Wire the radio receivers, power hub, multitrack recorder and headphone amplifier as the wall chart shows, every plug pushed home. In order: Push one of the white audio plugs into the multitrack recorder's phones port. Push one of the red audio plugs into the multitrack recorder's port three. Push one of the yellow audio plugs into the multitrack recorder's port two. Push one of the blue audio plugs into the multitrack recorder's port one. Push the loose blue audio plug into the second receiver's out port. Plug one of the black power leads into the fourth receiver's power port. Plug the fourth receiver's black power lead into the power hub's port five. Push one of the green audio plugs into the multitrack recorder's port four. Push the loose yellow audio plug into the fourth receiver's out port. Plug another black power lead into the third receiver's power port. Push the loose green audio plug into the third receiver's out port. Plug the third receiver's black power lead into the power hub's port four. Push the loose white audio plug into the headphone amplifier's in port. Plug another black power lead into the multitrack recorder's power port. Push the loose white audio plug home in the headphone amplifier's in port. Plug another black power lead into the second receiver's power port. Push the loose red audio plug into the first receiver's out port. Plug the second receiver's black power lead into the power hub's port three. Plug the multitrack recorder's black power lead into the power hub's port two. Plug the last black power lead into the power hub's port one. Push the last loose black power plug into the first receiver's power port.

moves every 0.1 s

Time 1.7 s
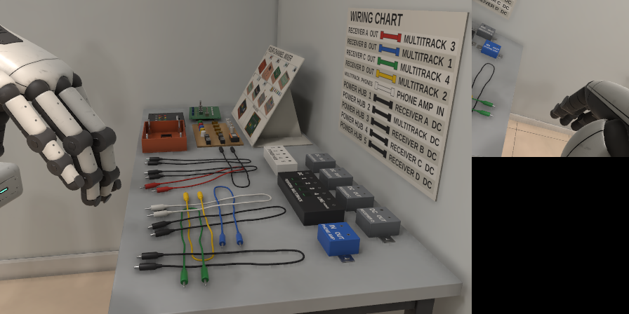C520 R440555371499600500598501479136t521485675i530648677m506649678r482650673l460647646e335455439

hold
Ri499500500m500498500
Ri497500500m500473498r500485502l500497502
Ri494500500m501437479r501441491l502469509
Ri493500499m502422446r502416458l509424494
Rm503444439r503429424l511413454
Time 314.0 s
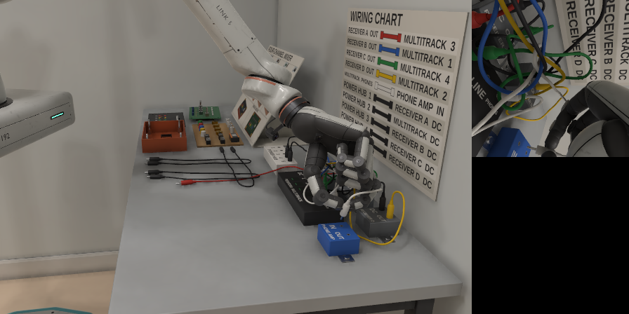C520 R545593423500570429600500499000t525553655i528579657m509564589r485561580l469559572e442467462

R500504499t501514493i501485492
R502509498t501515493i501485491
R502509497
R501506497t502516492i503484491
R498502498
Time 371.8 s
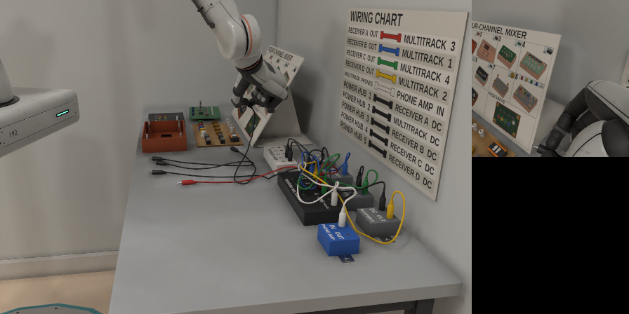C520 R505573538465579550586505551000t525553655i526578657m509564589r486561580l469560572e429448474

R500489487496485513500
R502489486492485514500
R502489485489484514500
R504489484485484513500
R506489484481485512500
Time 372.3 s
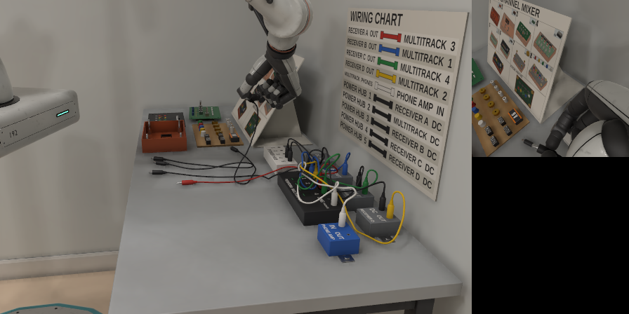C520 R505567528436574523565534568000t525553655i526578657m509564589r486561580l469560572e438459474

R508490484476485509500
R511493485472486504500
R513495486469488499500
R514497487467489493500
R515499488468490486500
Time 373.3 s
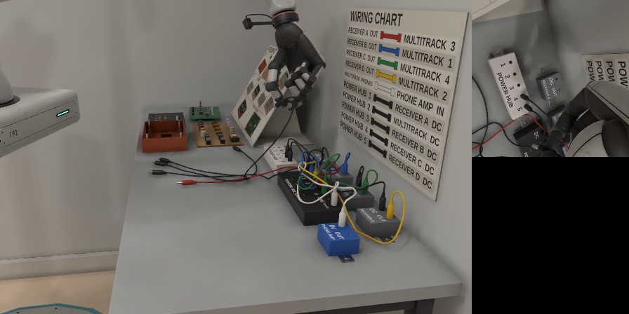C520 R526565507474569433576558531000t525553655i526578657m509564589r486561580l469560572e432460495

R516506495494487472500
R514507495498487475500
R512507495500487479500
R511507495501487482500
R511506494502488485500
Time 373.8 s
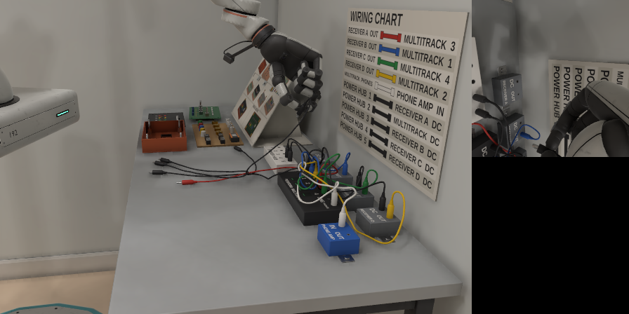C520 R537568504517568429586525544000t525553655i526578657m509564589r486561580l469560572e425450494

R510506493502489488500
R511507493503489489500
R512507494503489491500
R512507492503490492500
R518511490503492494500
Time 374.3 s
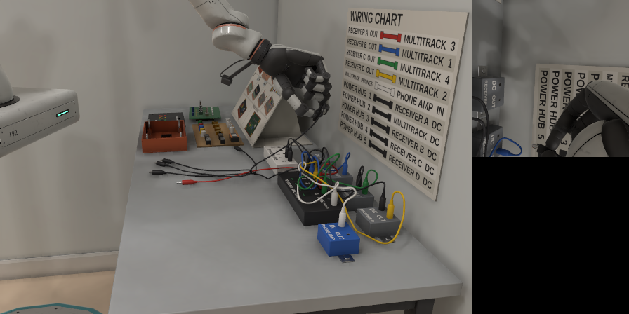C520 R547571501546565439578504563000t525553655i526578657m509564589r486561580l469560572e426450489

R527517489502494496500
R529528488501496498500
R524538489
R515539491
R508533494
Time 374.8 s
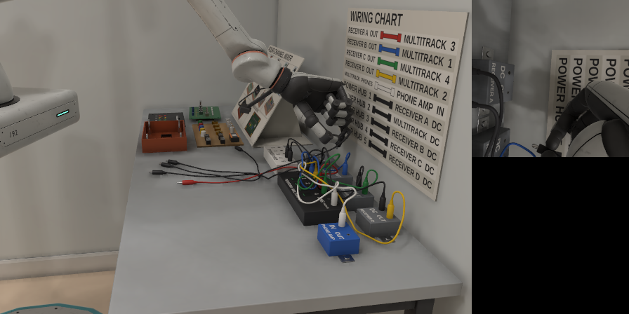C520 R560587496551565443574501567000t525553655i526578657m509564589r486561580l469560572e438464486

R504523496t502513493
R501513498
R499505499t502512494i501491496
Rt502508495i501494497
Rt501506496i500496498
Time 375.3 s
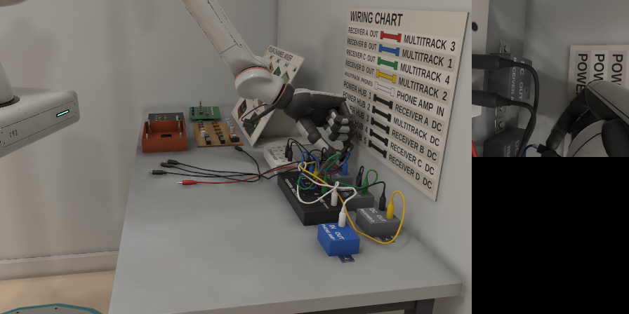C520 R562594495552564443574500567000t525553655i526578657m509564589r486561580l469560572e442470486

Ri501496498
hold
R498502503
R496505506500500499500
R496506505
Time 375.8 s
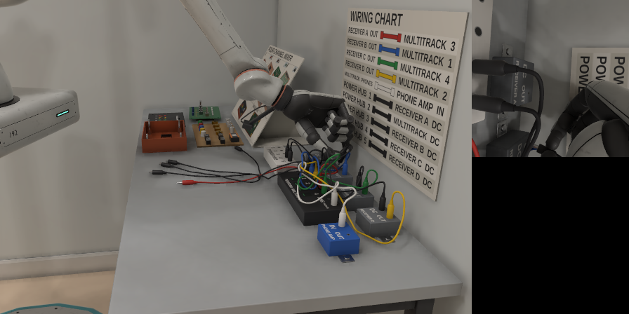C520 R561595496552564443574499567000t526553654i526578657m509564589r486561580l469560572e442471487

R498505500
R500502494t500505498i501494497
R501500490
R502499488
R502499488
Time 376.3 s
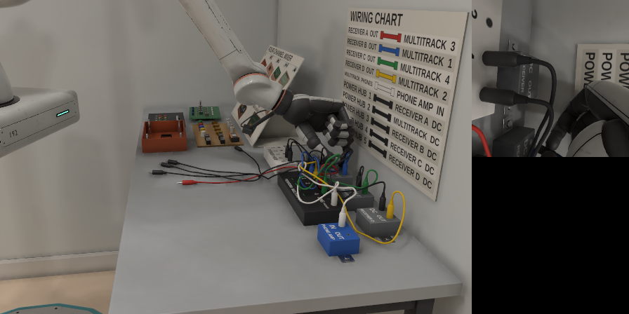C520 R562597493552564443574499567000t525553655i526578657m509564589r486561580l469560572e443472486

R501499492
hold
R498498503
R497498508
R497498509
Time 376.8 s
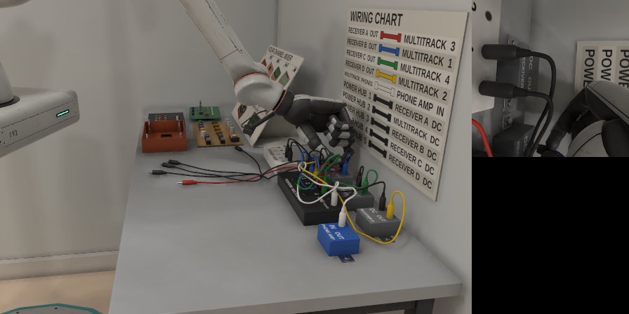C520 R562597493552564443574499567000t525553655i526578657m509564589r486561580l469560572e443472486

R498498505
hold
R499498500
hold
hold
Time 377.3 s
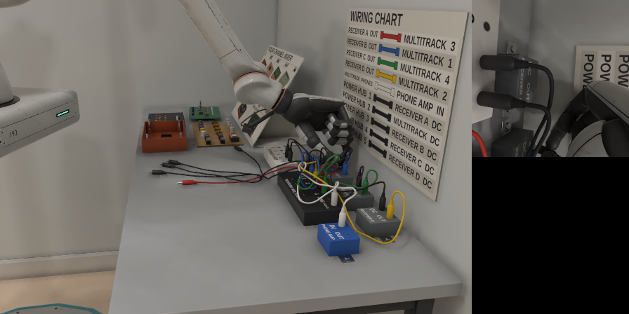C520 R562597495552564443574499567000t525553655i526578657m509564589r486561580l469560572e442472487

R499498500
R498498501t500507497i501493496
R498501501
R499503499500500501500
R501503498
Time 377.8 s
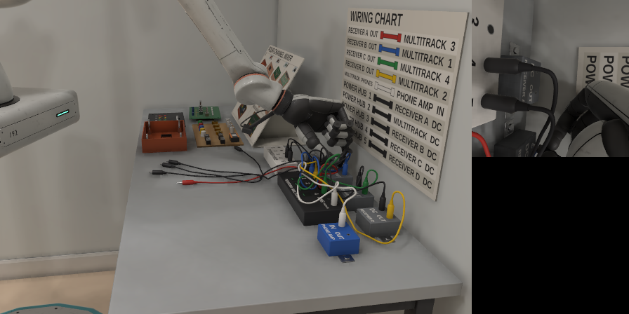C520 R562598495552564443574500567000t525553655i526578657m509564589r486561580l469560572e443472487

R502500498
R501500498
R501499498
R499500499
R496500500
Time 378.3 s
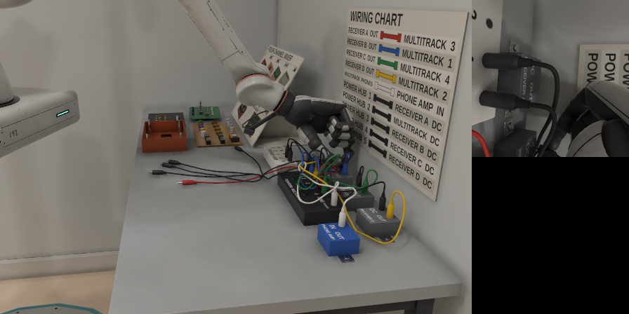C520 R562598495552564443574500567000t525553655i526578657m509564589r486561580l469560572e443473487

Rt501508496i502492496
hold
Rt501509495i502490495
Rt501511495i502489494
Rt501513494i502487493
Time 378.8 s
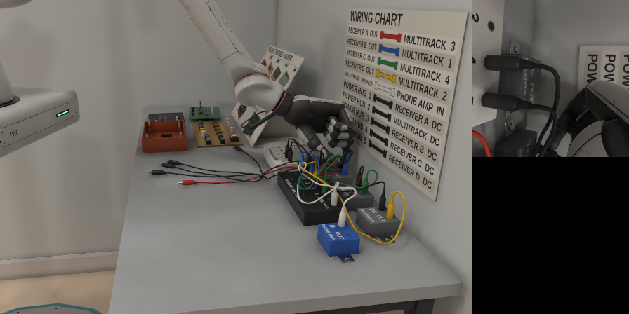C520 R562598495552564443574500567000t525553655i527578657m509564589r486561580l469560572e443473487

R497499501t502515493i503485492
R496499502t502515492
R495499502t502515492i502484491
R494500502t502515492i500483490
R494500502501499501500
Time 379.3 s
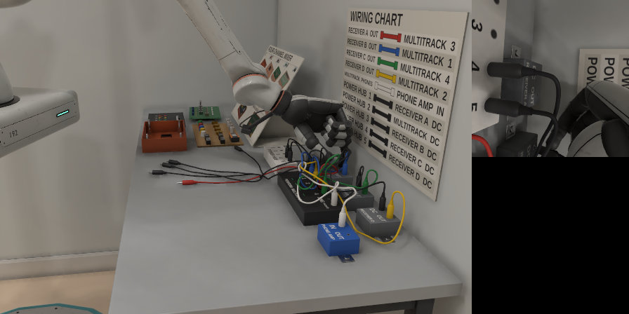C520 R561598496552564443574500567000t523554655i526579658m509564589r486561580l469560572e442472487

R496499503
R496501501501500501500
R497501500
R498502499
hold
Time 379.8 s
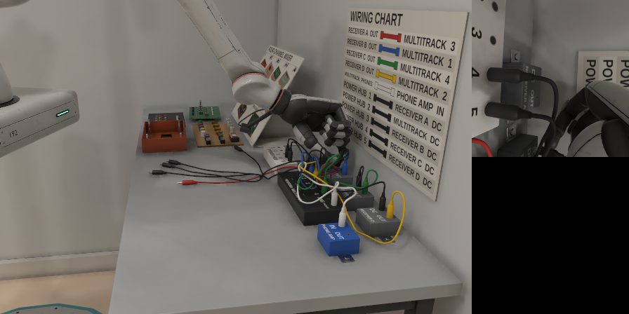C520 R560598497551566445574499568000t523554655i528579658m509564589r486561580l469560572e442472487

hold
hold
hold
R499497499
R499494499499500499500
R500493499498500496500t503514493i501485491
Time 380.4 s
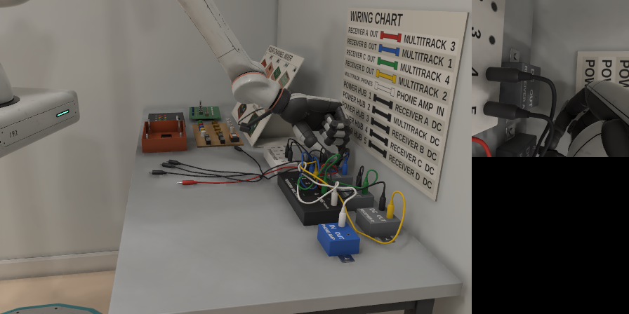C520 R560597497552564444573499568000t523554655i528578658m509564589r486561580l469560572e442471487

R500495500496500492500t502509496i500489494l500500499
R500498499494501490500t503508496i501490494
R500500498494501491500t502510495i502489494
R501501498495500491500t503512494i503487493l501500500
R500502499496500492500t502511495i502489494
